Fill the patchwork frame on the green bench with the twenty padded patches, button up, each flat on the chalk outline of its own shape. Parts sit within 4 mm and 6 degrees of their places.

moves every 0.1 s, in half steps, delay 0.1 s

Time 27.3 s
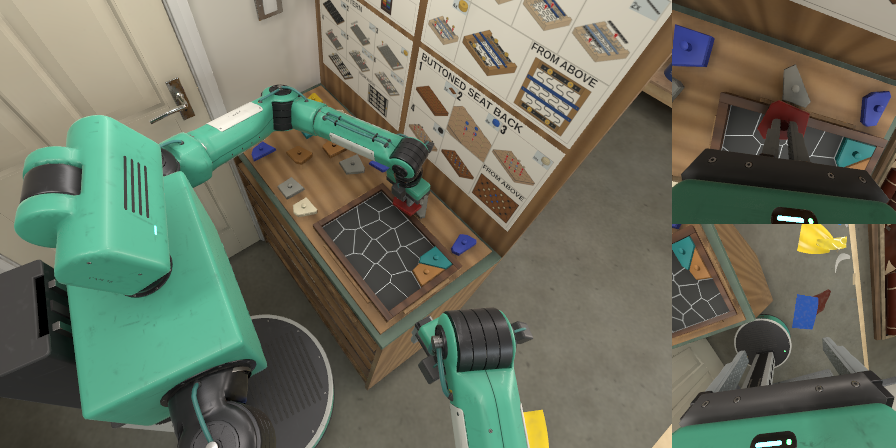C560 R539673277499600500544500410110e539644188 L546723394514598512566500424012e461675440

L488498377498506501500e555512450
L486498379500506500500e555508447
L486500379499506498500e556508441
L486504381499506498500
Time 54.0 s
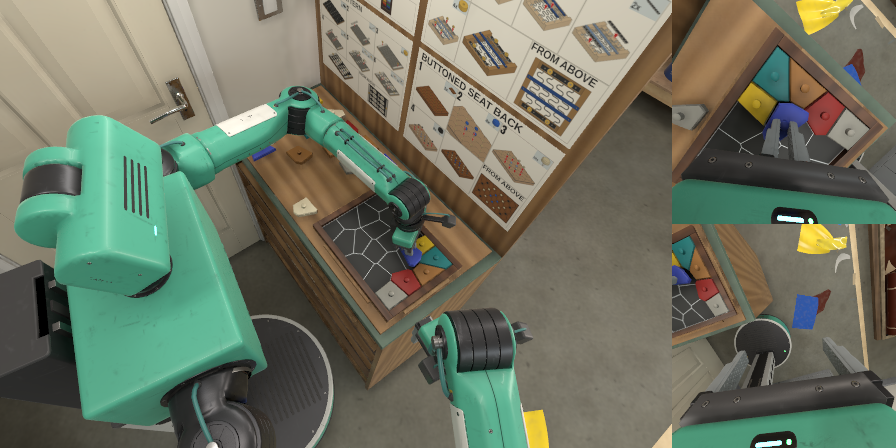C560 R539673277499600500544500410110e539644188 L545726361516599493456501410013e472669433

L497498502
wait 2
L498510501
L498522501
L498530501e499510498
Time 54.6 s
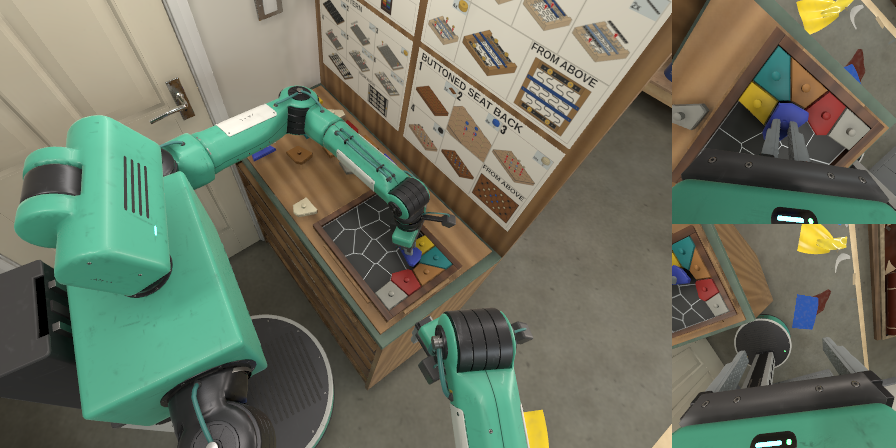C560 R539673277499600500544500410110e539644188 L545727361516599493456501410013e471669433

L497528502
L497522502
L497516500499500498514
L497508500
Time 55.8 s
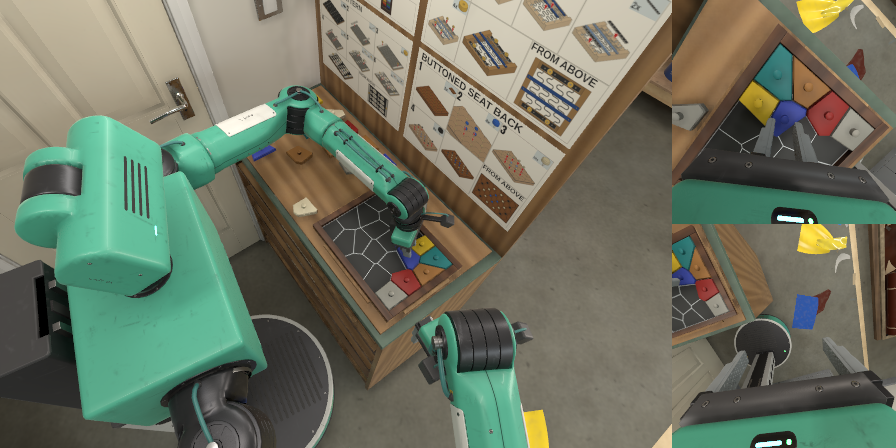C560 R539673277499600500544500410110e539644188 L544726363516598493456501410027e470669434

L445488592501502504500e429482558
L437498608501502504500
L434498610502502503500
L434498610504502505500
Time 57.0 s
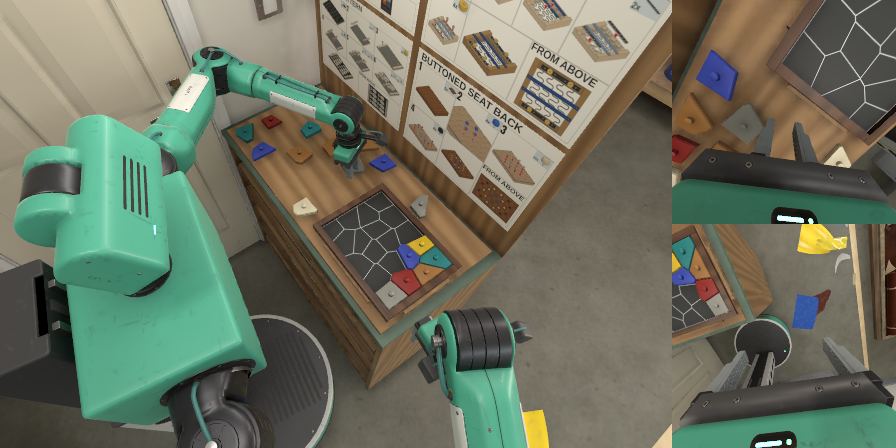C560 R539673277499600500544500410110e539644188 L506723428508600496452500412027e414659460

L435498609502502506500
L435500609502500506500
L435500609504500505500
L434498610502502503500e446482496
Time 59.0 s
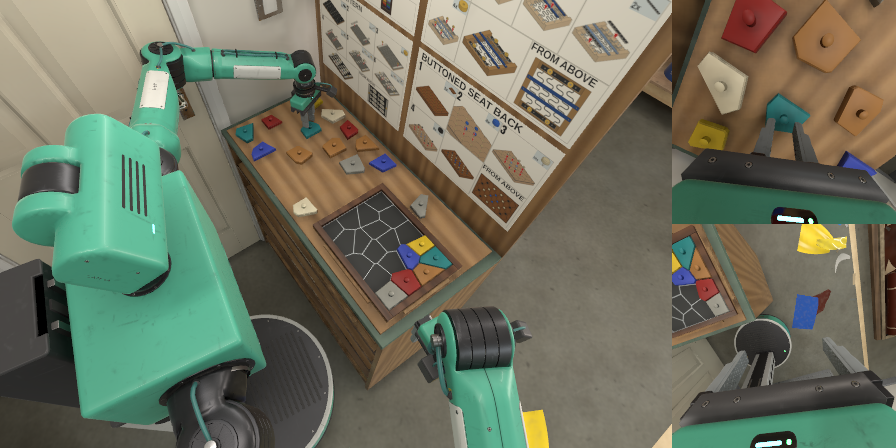C560 R539673277499600500544500410110e539644188 L473732486500600500450500413027e386655459

L503516498
L502518499
L499514498500500500473
L498508497
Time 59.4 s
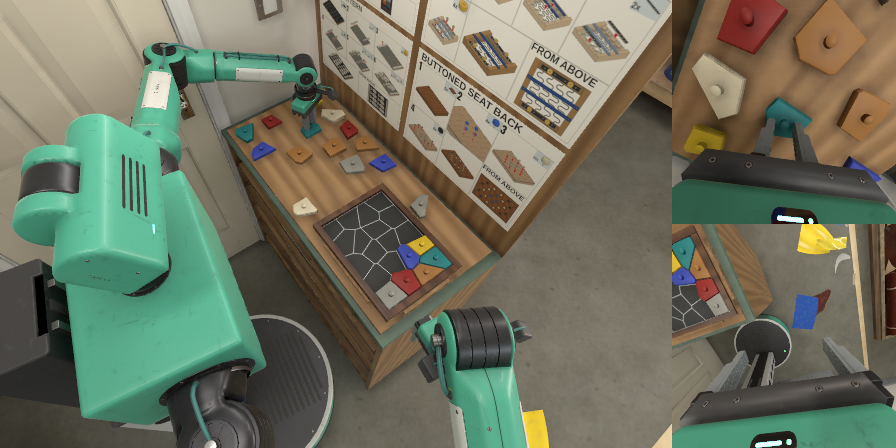C560 R539673277499600500544500410110e539644188 L473736486500600500450500413026e387656459

hold
hold
L497496500
L497472500e498486501
L500444497
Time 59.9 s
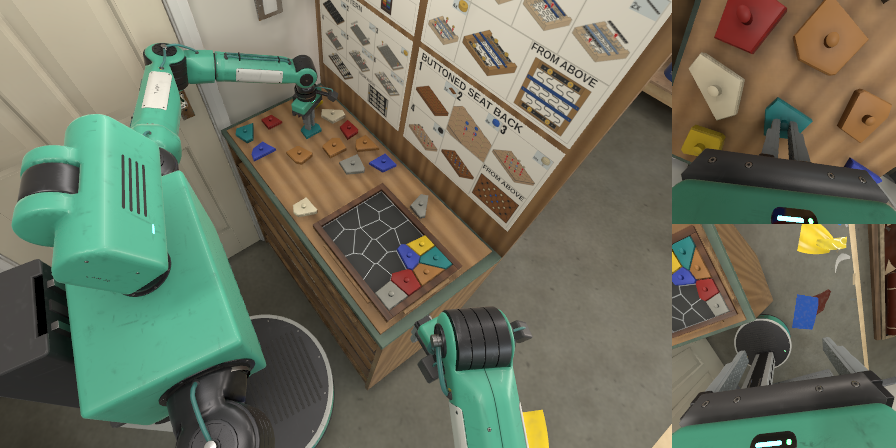C560 R539673277499600500544500410110e539644188 L473736486500600500450499413013e387656459

L506434482500496500500
L515444461500490500500
L531464433500480500500
L544482407500472500500
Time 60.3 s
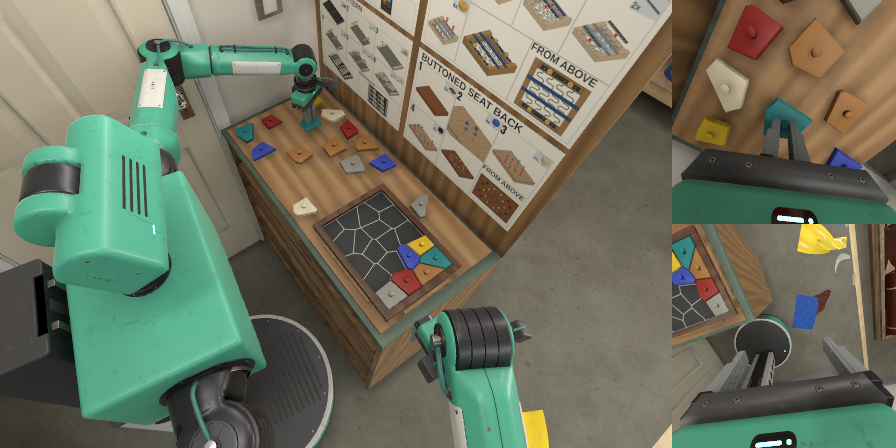C560 R539673277499600500544500410110e539644188 L475725483500600500453500412013e385653459

L552494391500470500500
L553496385499468498500
L553498383499466498500e553504507
L551498384500466500500
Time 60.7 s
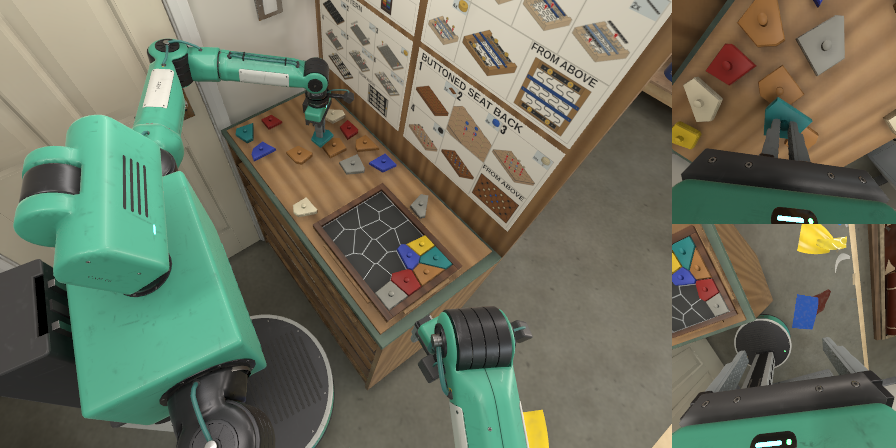C560 R539673277499600500544500410110e539644188 L485723461500600500473500404013e392654460

L551498384498466501500
L553498383497466500500
L554498384499466498500e584510498
L553498385500466500500e593506493
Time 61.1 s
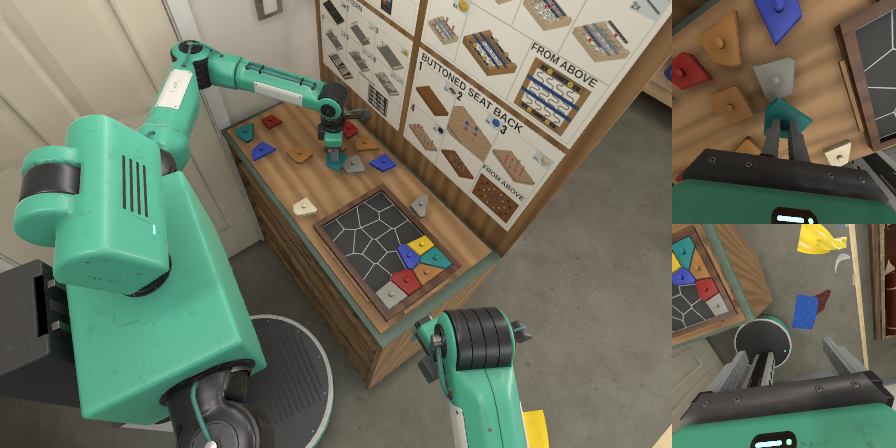C560 R539673277499600500544500410110e539644188 L496723437500600500498500400013e407656461

L551498384500466500500
L551498384499466498500
L551498384499466498500
L553498385500466500500
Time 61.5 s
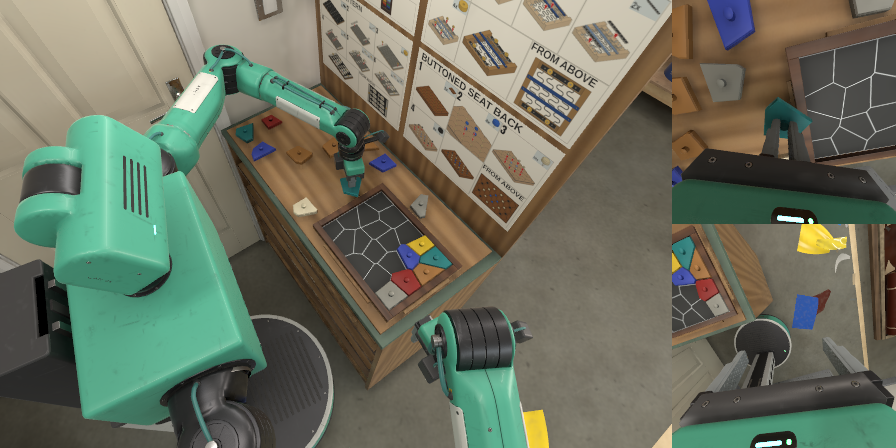C560 R539673277499600500544500410110e539644188 L508723412500600501523501403013e427658458

L553498385498466501500e609514458
L553498385499466498500e607512449
L551498384499466498500e604510444
L550500385499466498500
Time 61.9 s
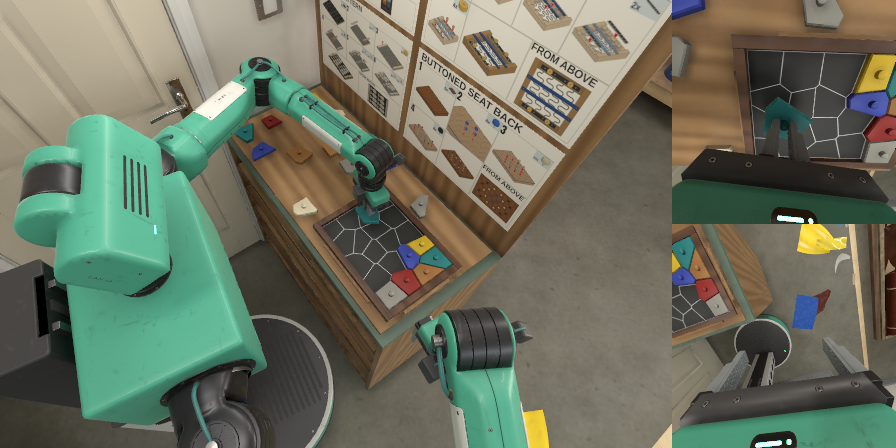C560 R539673277499600500544500410110e539644188 L519723387500600501547501412013e450661450

L549504391500468500500
L545508399500470500500
L534512423499478498500
L520514451499486498500
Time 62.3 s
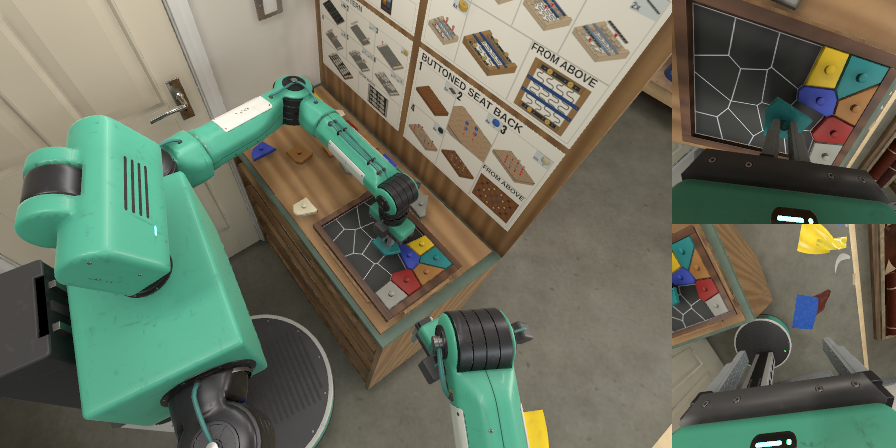C560 R539673277499600500544500410110e539644188 L530724364499600501567501425013e471665435

L507508479
L501502494
hold
hold
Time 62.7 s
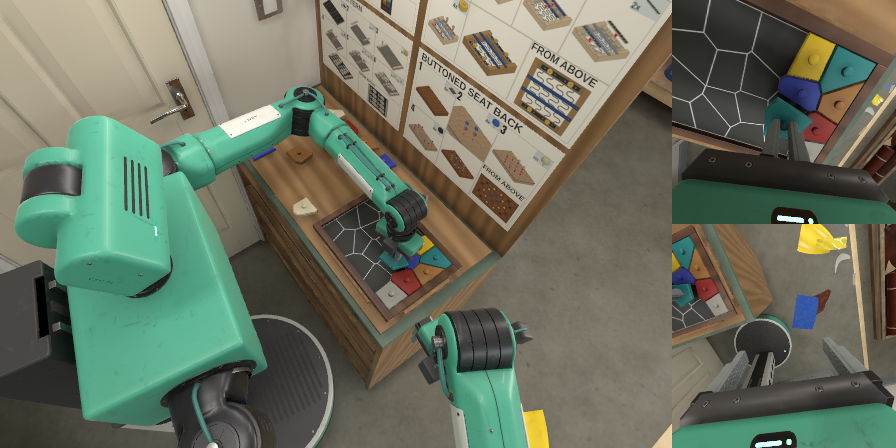C560 R539673277499600500544500410110e539644188 L533726357500600501571501430013e475667430

hold
hold
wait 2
L497498500
hold
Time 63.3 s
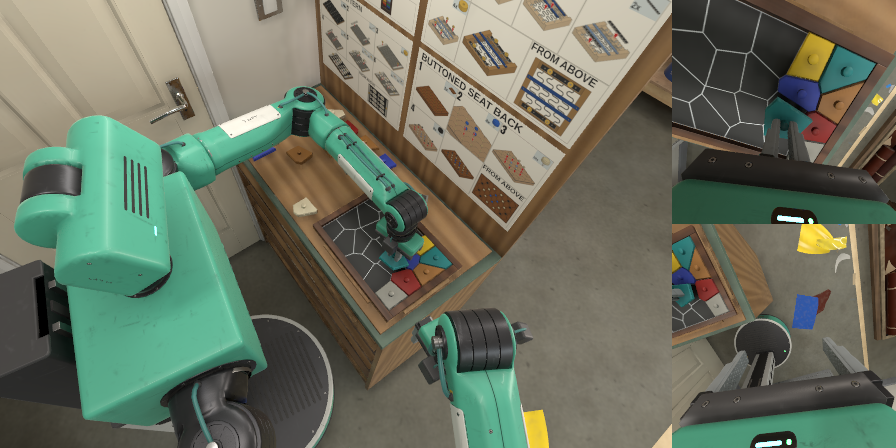C560 R539673277499600500544500410110e539644188 L533726357500600501571500430013e475667430

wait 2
L498510504500498500500e502500499
L498522504
L498530504
L498530501
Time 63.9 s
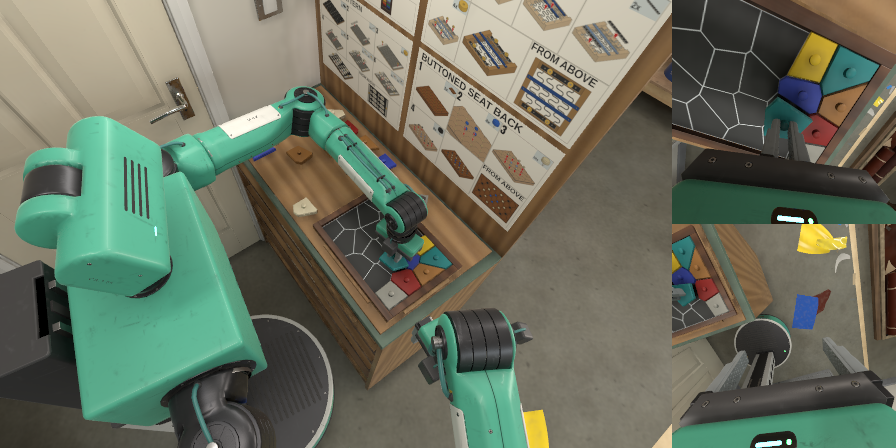C560 R539673277499600500544500410110e539644188 L534728357500600501572501430013e475668430

L497524500
L497516500500500500514
hold
hold
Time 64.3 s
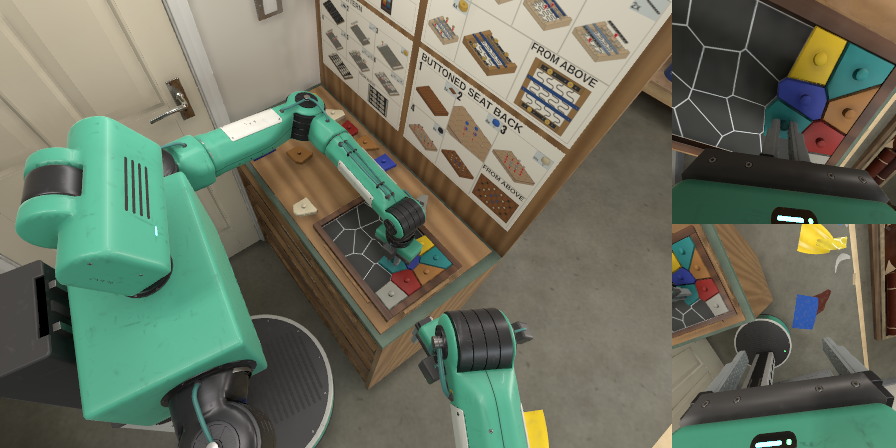C560 R539673277499600500544500410110e539644188 L534734357500600501572501430019e475671429

hold
L497494502
L497474502
L495452504
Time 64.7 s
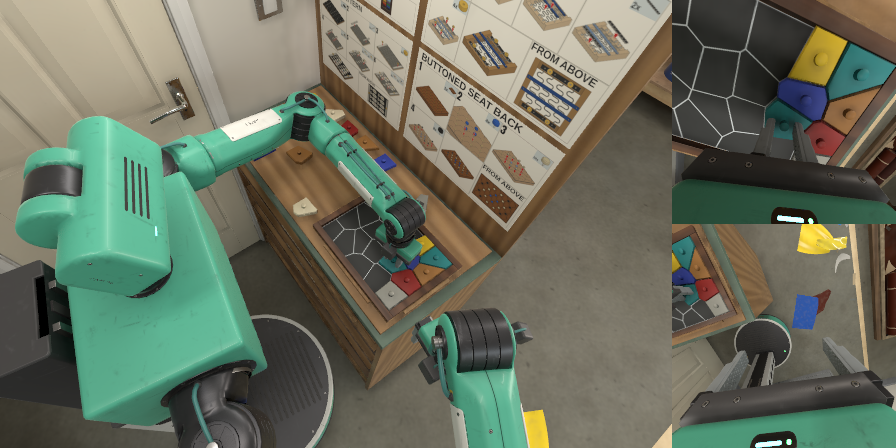C560 R539673277499600500544500410110e539644188 L533733357499600501572501430027e475671429

L488448514499504498500
L475460533500508500500
L454476564500518500500e450478549
L436486590500526500500e420478570
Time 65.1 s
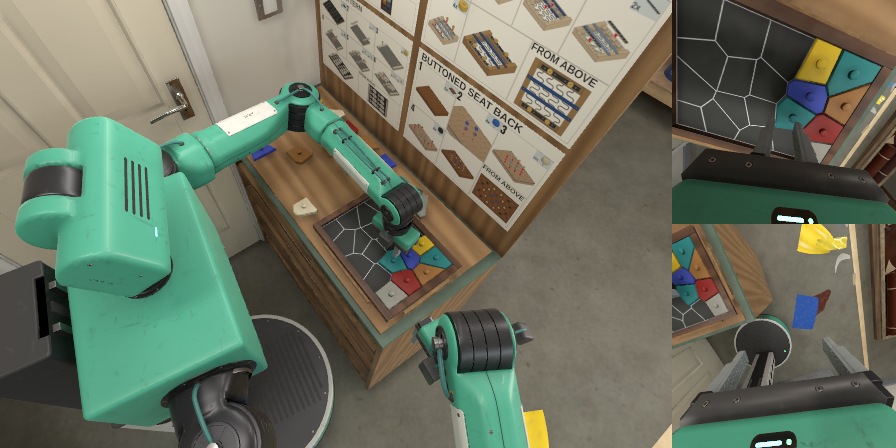C560 R539673277499600500544500410110e539644188 L530724362500600501568501427027e472666433

L426494603500530500500e401484575
L423498609500530500500e390488571
L423500609500530500500e384488563
L423500609500532500500e376486556
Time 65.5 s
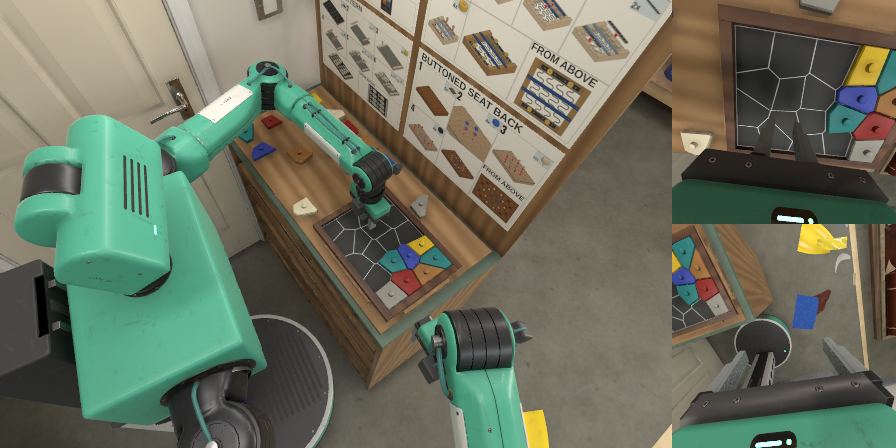C560 R539673277499600500544500410110e539644188 L515723385501600500551500414027e452662448

L423498609500532500500e378480545
L421500610501530502500
L423498609501530502500
L423498609501532502500
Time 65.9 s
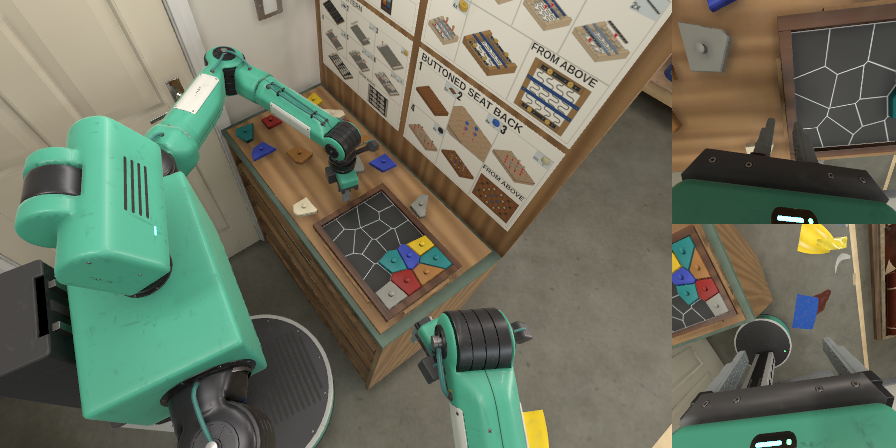C560 R539673277499600500544500410110e539645188 L499723408500600500530500405027e425659459

L423498609500532500500
L423498609500532500500
L423500609501530502500e395478493
L424504608501530502500
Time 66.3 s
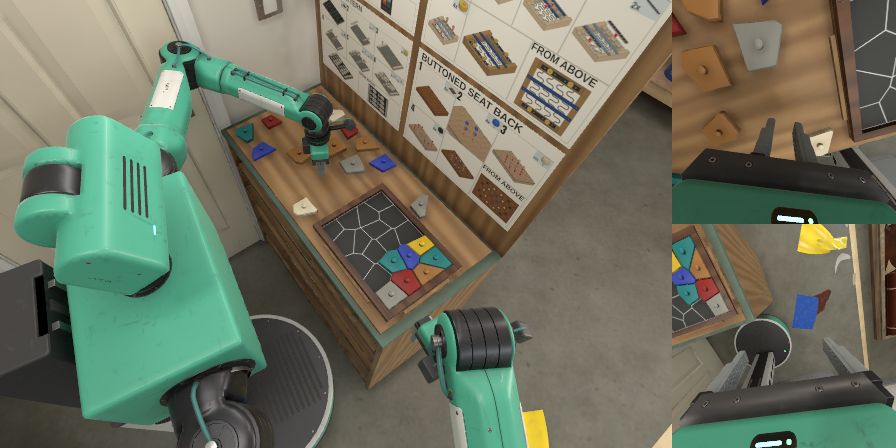C560 R539673277499600500544500410110e539645188 L482723431500600499506499400027e397655461

L426512603502530499500
L430524595502528499500
L447534572501522502500
L467538546501514502500
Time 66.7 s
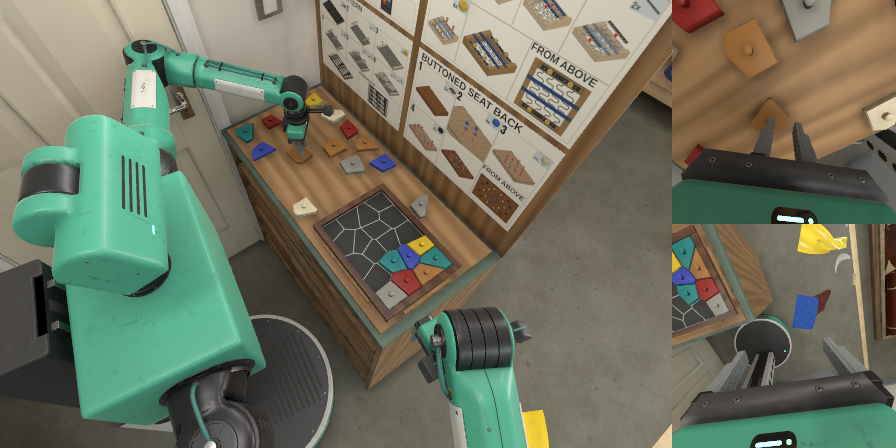C560 R539673277499600500544500410110e539644188 L467727453501600499486499401027e377652457

L485526520
L494508505
hold
L499498498500502500500
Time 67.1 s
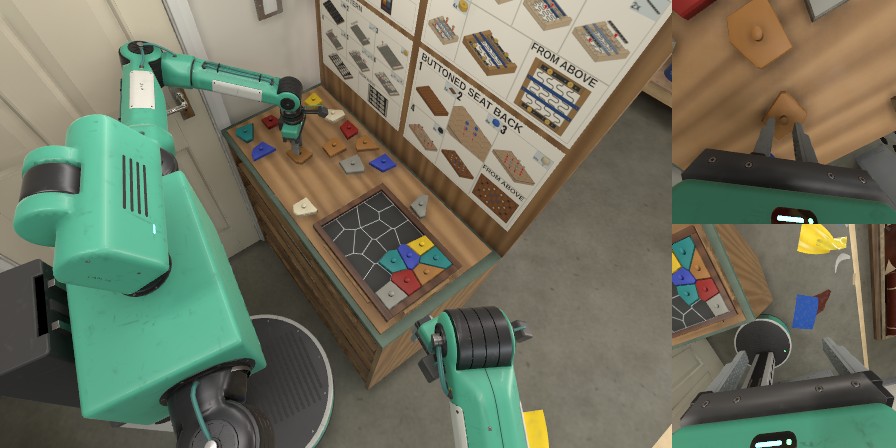C560 R539673277499600500544500410110e539644188 L465732457500600499482499402027e374652456

hold
hold
hold
hold
L499496496
